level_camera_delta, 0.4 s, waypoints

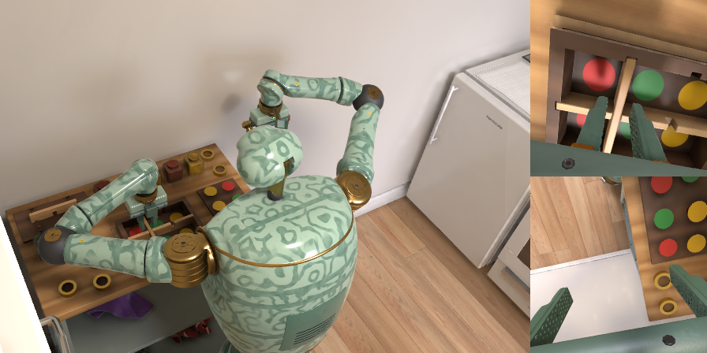R 119 1173 1315, 0 100 0, -85 0 -52, 110. L -215 1316 1070, 1 100 0, 86 -1 52, 26. Base. Camera 2238, 7 71 70, 100 -10 0

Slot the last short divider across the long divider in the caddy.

R500500500 L454436509500474500500
